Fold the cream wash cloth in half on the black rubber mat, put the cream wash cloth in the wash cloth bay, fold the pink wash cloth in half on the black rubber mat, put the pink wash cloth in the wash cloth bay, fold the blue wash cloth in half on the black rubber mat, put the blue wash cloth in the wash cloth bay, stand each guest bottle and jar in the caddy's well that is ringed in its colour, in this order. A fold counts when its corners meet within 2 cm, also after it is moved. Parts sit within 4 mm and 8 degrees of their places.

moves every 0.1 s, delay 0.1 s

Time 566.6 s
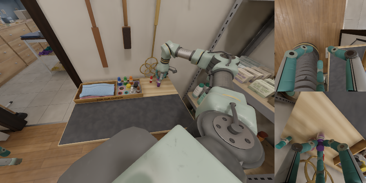C546 R545612392499600507405501470017t500484646i514509647m485508646e592550335 L385597254489598514442482579048t500532647i527484647m472484647e366526181 E464546

Rt500506498
hold
hold
R500494499
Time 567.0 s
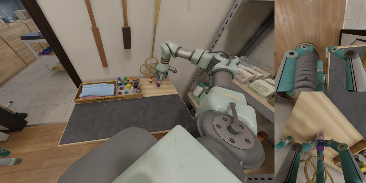C546 R545612392499600507405501470017t500484647i514509647m485508646e592550335 L385597254489598514442482579048t500532647i527484647m472484647e366526181 E464546

R500489499e499494501 Le500499502
R500484499
R500481498
R499478498
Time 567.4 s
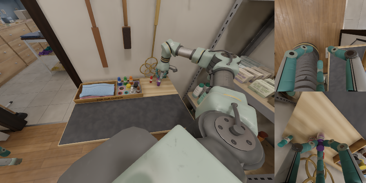C546 R545608392499600507405501470017t500484647i514509647m485508646e592549335 L385597254489598514442482579048t500532647i527484647m472484647e366526181 E464546

R497476499
R491476499
R484479500t500507496i491494495m507496496
R476485500t500508496i490493495m509495496
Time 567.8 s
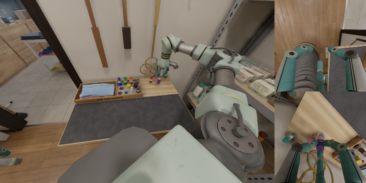C546 R543602392499600507405501470016t500484647i514509647m485508646e591546336 L385597254489598514442482579048t500532647i527484647m472484647e366526181 E464546

R470490501i489493494m510495495
R467494501t500508496
R465497501
R465498501
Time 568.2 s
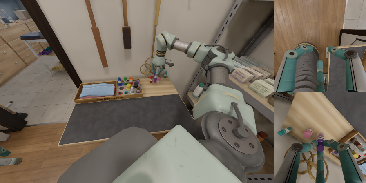C546 R533599393499600507405501470016t500485646i514509647m486509646e584545340 L385597254489598514442482579048t500532647i527484647m472484647e366526181 E464546

R464498501t500505498i492494496m506496497
R464498501
R464498501
R464498501i492495496m506497497
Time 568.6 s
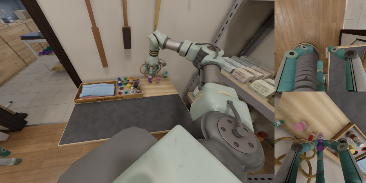C546 R522599393499600507405501470016t500484646i514508647m485508646e576545344 L385597254489598514442482579048t500532647i527484647m472484647e366526181 E464546

R464498501
R465498501
R466499500
R468499500
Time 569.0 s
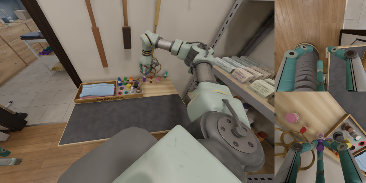C546 R514604400499600507404501471017t500484646i514508647m485508646e570549352 L386602262489598514443482580048t500532647i527484647m472484647e367531189 E464546

R470499500
R472499501
R474500501
R478504500
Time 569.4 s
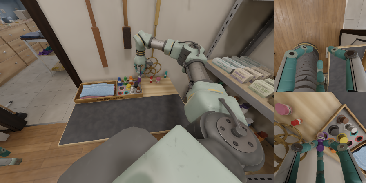C546 R505604401499600507404501471017t500484646i514508647m485508646e562550354 L387602262489598514443482580048t500532647i527484647m472484647e367531189 E464546

R484508500
R491511500
R496512500
R499509499
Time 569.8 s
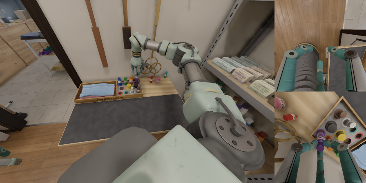C546 R501608401499600507404501471017t500484646i514508647m485508646e558551355 L387602262489598514443482580048t500532647i527484647m472484647e367531189 E464546

hold
hold
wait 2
R502498499
R503499498
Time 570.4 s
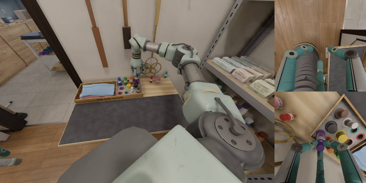C546 R500609401499600507404501471017t500484646i514508647m485508646e558552355 L387602262489598514443482580048t500532647i527484647m472484647e367531189 E464546

hold
R502500498
R501501499
R501502499
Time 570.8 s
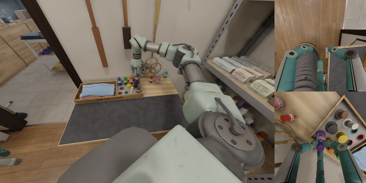C546 R501609401499600507404501471017t500484646i514508647m485508646e559552355 L387602262489598514443482580048t500532647i527484647m472484647e367531189 E464546

R500503499
R500504499
R500505499
R500506499
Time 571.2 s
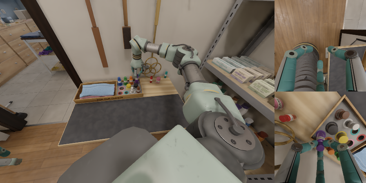C546 R501611401499600507404501471017t500484646i514508647m485508646e559553355 L387602262489598514443482580048t500532647i527484647m472484647e367531189 E464546

R501506499
R501506499
R501506499
R501505499
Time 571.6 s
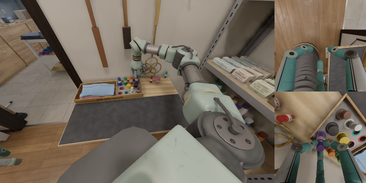C546 R501613401499600507404501471017t500484646i514508647m485508646e559555355 L387602262489598514443482580048t500532647i527484647m472484647e367531189 E464546

R500503499
R500502499
hold
hold
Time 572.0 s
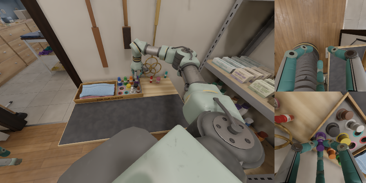C546 R501615401499600507404501471017t500484646i514508647m485508646e559555355 L387602262489598514443482580048t500532647i527484647m472484647e367531189 E464546

hold
Rt500503499i496497498m503498499
Rt500499500i499500500m501500500
Rt500498500i501501500m499501500
R501499499t500497500i503501500m498502500
Rt500496500i504502500m496502500
Rt500494500i506503500m495503500
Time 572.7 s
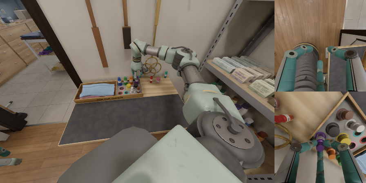C546 R498610395499600507405501470022t500481647i516510647m483510646e556551350 L385597254489598514442482579048t500532647i527484647m472484647e366526181 E464546

hold
Rm497502500
Rm499500501
hold
hold
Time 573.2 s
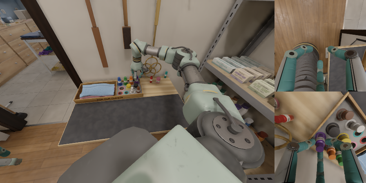C546 R501615401499600507404501471032t500476647i521512647m479512647e559555355 L387602262489598514443482580048t500532647i527484647m472484647e367531189 E464546

hold
R500493499
R501488499
R501481499
R504477499501499500500t500499500m500501500
R511478499501498500500
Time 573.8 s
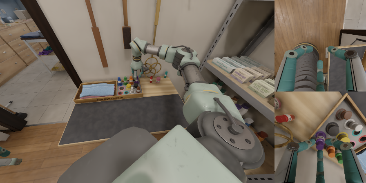C546 R501612401499600507404501471032t500476647i521512647m479512647e559553355 L387602262489598514443482580048t500532647i527484647m472484647e367531189 E464546

R520481500502496500500i501500500m499501500
R529488501503493499500t500499500
R535493502503492499500t500498500i502501500m498501500
R539497503504491499500
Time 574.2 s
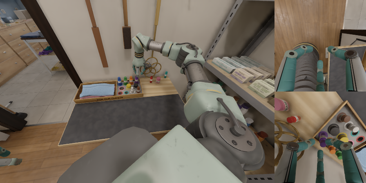C546 R507606401499600509406502466034t500475647i522512647m478513647e566551353 L387602262489598514443482580048t500532647i527484647m472484647e367531189 E464546

R541499504504491499500
R542499505504490499500t500499500
R543499506504490499500t500499500i501501500m498501500
R544498508504489499500t500499500
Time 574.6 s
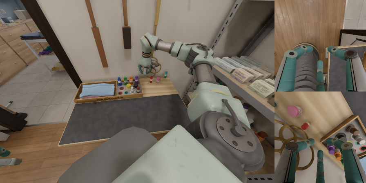C546 R516602397499599513410505456037t500473647i523513647m477513647e574546345 L385597254489598514442482579048t500532647i527484647m472484647e366526181 E464546

R544498509504489499500t500498500i502501500
R543499509504490499500
R542499510504490499500t500498500m499500500
R540502510504491499500
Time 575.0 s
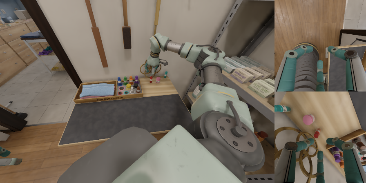C546 R530602400498599517416508446041t500471647i525514647m476514647e583547340 L385597254489598514442482579048t500532647i527484647m472484647e366526181 E464546

R537505510504491499500t500499500i501501500m499501500
R532511509504492499500
R526516508503493499500
R519520505
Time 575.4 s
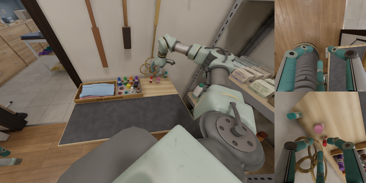C546 R541604404497598521422511439043t500470647i526515647m475515647e589548337 L385597254489598514442482579048t500532647i527484647m472484647e366526181 E464546

R512522503e504505499
R507521501501499500500
R503517500
R501511499
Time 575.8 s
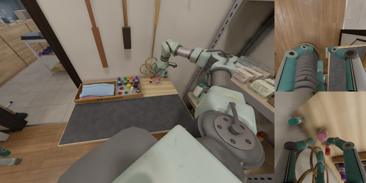C546 R548614410497598522423512437043t500470647i526515647m475515647e592553341 L386600260489598514442482580048t500532647i527484647m472484647e366529188 E464546

hold
hold
hold
hold
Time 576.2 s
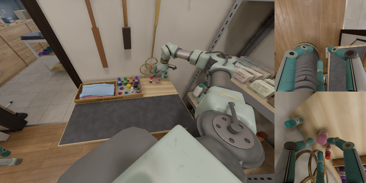C546 R548617410497597522423512437043t500470647i526515647m475515647e592554341 L386600260489598514442482580048t500532647i527484647m472484647e366529188 E464546

R500502500
R500504501
R500507501
R500507500
R500509499
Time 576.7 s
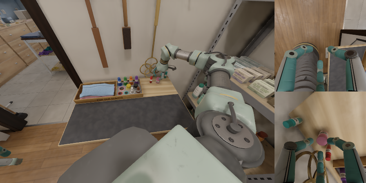C546 R548619411497597522423512437043t500470647i526515647m475515647e592554341 L386600260489598514442482580048t500532647i527484647m472484647e367529188 E464546

R500510499
R500512499
R501513499
R501511499
